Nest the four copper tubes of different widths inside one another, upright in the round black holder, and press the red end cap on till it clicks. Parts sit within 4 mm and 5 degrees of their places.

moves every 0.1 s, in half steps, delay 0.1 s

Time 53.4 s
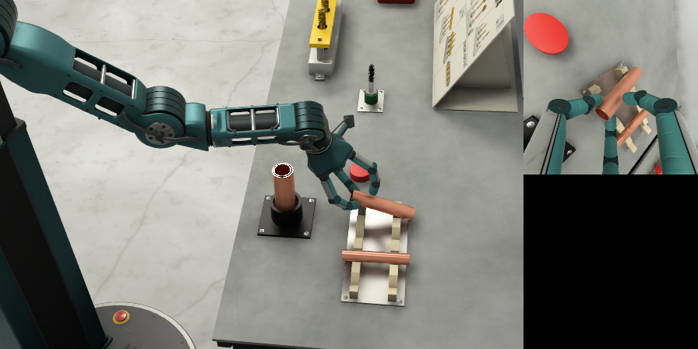C545 R523806541551584481531462413035t500476652i526515651m480511652e434741533

R523466503t500504499i499499500m505496498
R523468501t500505498i497499499m506495497
R524466499t500506498i497498499m507495497
R518472499i497498499m507495497
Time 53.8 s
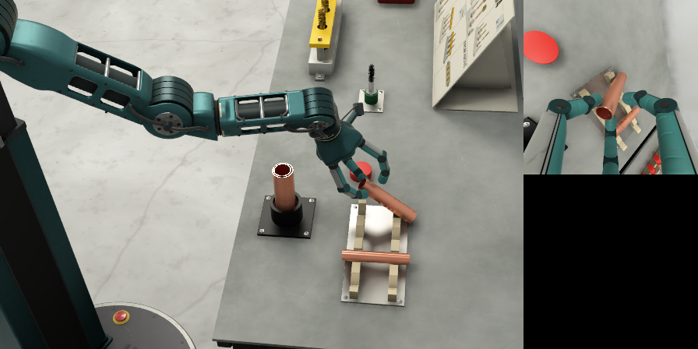C545 R528799542551584481531462413033t500476652i524514651m481511652e439735533

Rm507495497
Rm507495497
Rm507495497
hold
R500498500t500511496i494497498m512492494
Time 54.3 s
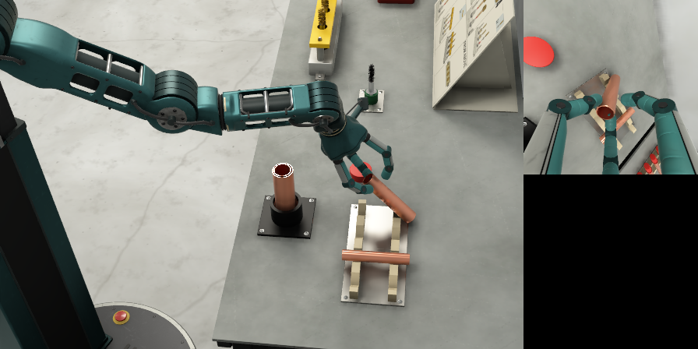C545 R529797542551584481531462413031t500476652i523513650m481511652e440733533

R502498501499502497500t500517493i487492494m519488489
Rt500517492i487493494m520487488
Rt500518492i490494495m522486488
R498488499t500518492i496498499m522486488
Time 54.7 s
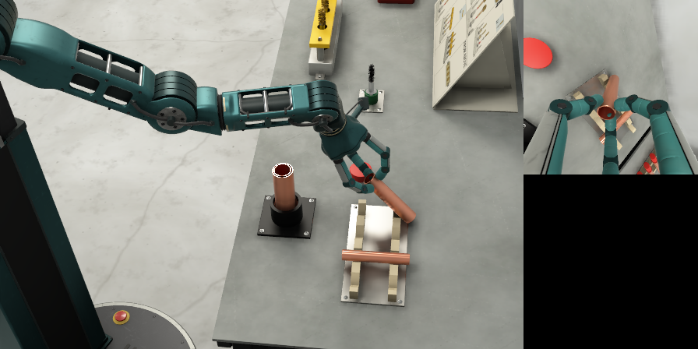C545 R529797542552583480529461413021t500478652i512507646m482511652e439734534

R498470499m522486487
R494456500506504502500m522486487
R480454500512514507500i496498498m522486487
R470452500519520510500m522486487
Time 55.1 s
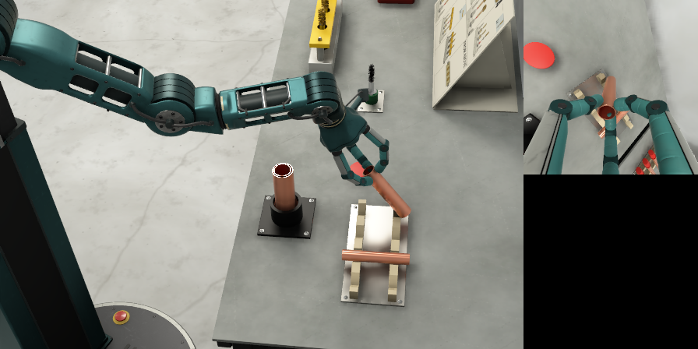C545 R527789542549585482526466410022t500478652i512507647m482511652e438736533

R465448500522522514500m521486487
R465442500522522514500m521486487
R463438500522522514500m521486487
R462438497523524516500m521485487
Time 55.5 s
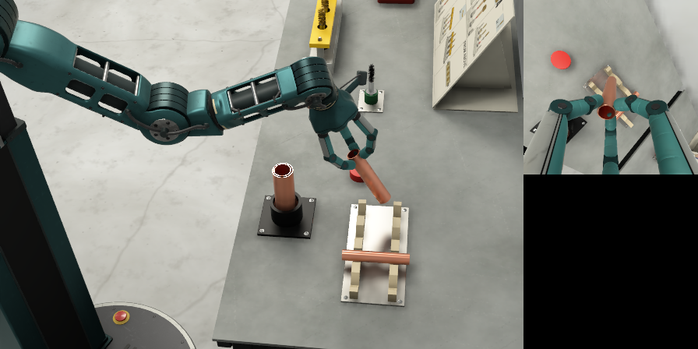C545 R519777542538592490513484402021t500478652i512507647m482511652e436738530

R462438497523524516500m521485487
R460442498524522515500m521485487
R454448496524522515500m521485487
R448454495522524514500m521485487
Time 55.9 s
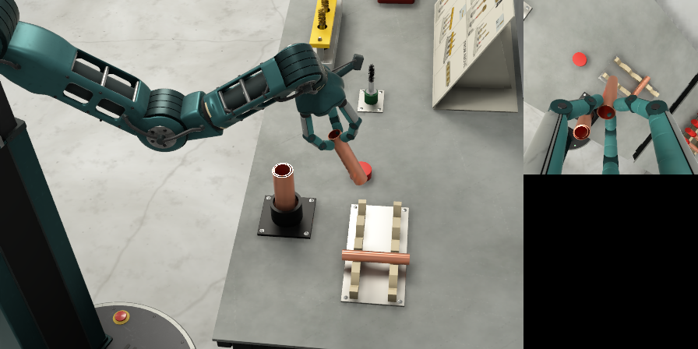C545 R510765542526597502497502400021t500478652i512507646m482511652e435739526

R443458496522524514500m521485487
R441466497522524514500m521485487
R439472496523524512500m521485487
R434480496523524512500i496498497m521485487
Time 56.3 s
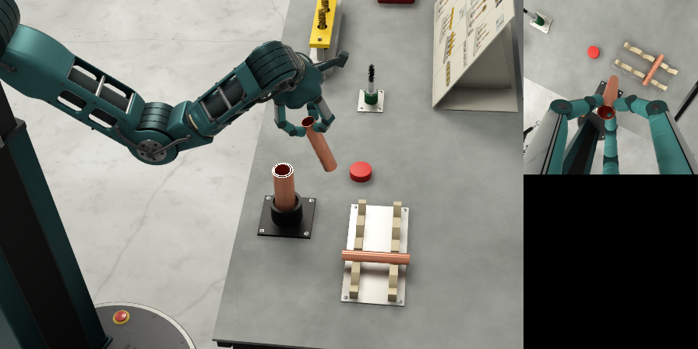C545 R497757541518597514478518404021t500478652i512507646m482511652e430744522

R432484495523526512500m521485487
R436488497521524511500i496498498m521485487
R442494497520522509500m521485487
R453498498517518507500m521484487
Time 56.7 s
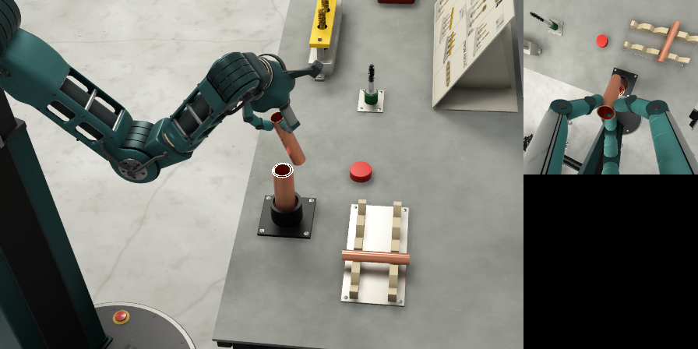C545 R483755541515595527460531414021t500478652i512507646m482511652e421752519

R461500499510512507500m521484487
R470502498505506504500m520484487
R481504499m520484487
R489504500m520484487
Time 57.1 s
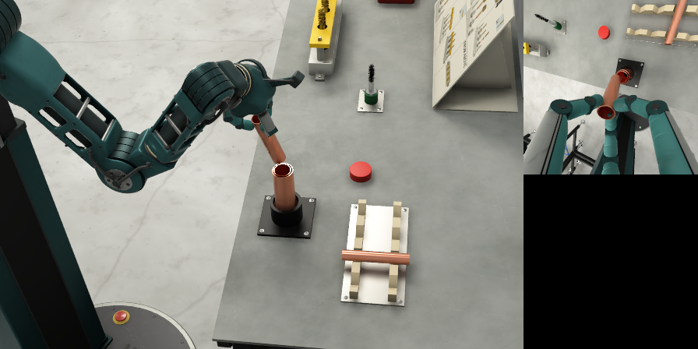C545 R476755541514594531454533418021t500478652i512507646m482511652e416755519

R496502500m520484487
Rm520484487
Rm520484487
Rm520484487
Rm520483487
Rm520483487
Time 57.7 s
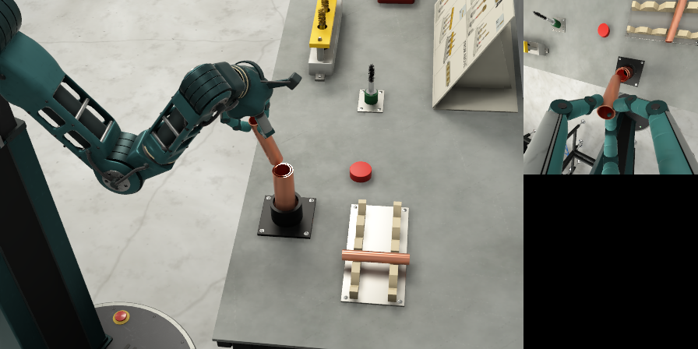C545 R476756541514594530454533418021t500478652i512507646m482511652e416755519

Rm520483487
Rm520483487
R504502495m520483487
R514506488m520483487
R519508486m520483487
R514510488t499518492m520483487
R507512494t499518492m520483487
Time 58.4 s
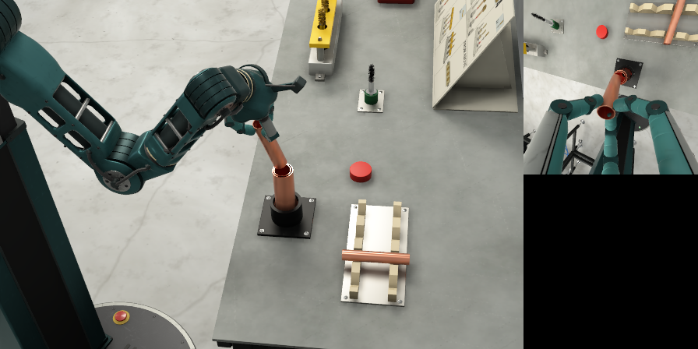C545 R479757539514594530454533418021t500478652i512507646m482511652e416755518

R501514498t499518492m520483487
R496512498t499518492m520483487
R491508496t499518492m519483487
R498508499498500506500m519483487
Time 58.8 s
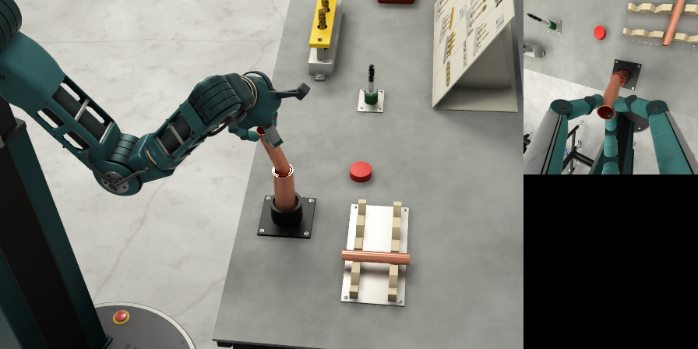C545 R479760538514594530454533418021t500478652i512507646m482511652e415756518

R518514510491500516500m519482487
R522512514490500518500i497498498m519482487
R514506508m519482487
Rt499518492i497498499m519482488
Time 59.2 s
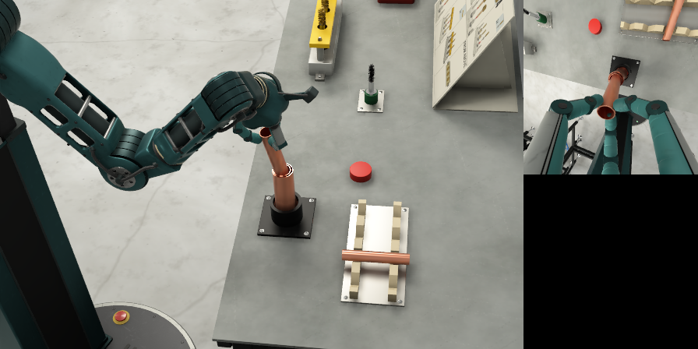C545 R481763539505597526451525416021t500478652i511507646m482511652e419753520

Rt499518492m519482487
Rt499518492m519482487
R498498499500500500500m519482487
R503502503499500502500t499518491m519482487
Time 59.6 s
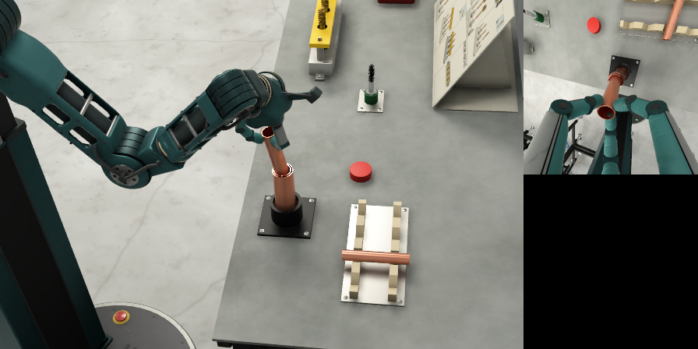C545 R481762539505597526451525416021t500478652i512507646m482511652e419753520

R514518508493500510500t499518491m519482487
R522538514490500518500t499518491m519482487
R521560513490500518500m519482487
R516574509492500514500m519482487
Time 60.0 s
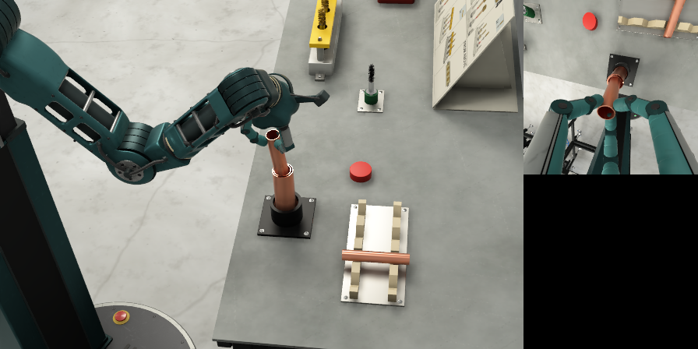C545 R484768541496598521449516415021t500478652i512507646m482511652e423751522

R507570503493500510500i497499498m519482487
R504556500495500507500m519482487
R503538499t499518492m519482488
R500524500t499513494i498499499m515487491
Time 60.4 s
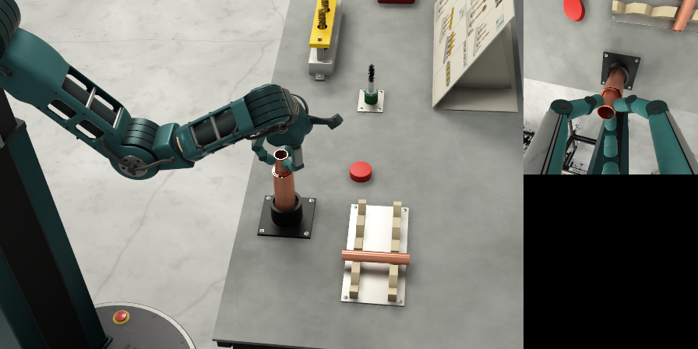C545 R486783542489598517449508415021t500478652i512507646m482511652e422752524

R500512500t500505498i499500500m505495498
Rt500499500i501500500m499500500
R500498500t500499500i501501500
Rt500499499i502501500m499501499
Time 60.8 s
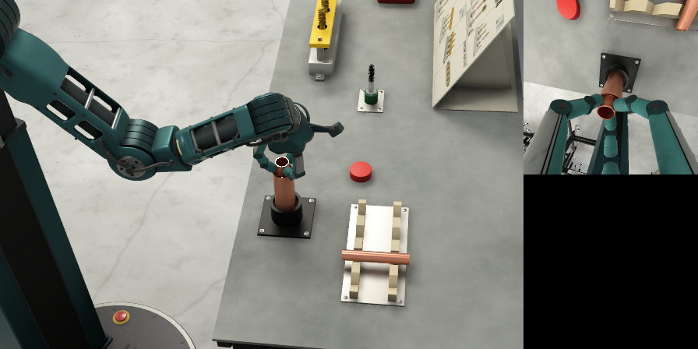C545 R486785542489598517449509415024t500476653i512507646m480512653e421752524

Rt500498499i503501500m499501499
Rt500497500i505503503m496502500
Ri507504504
Rt500498501i507504505
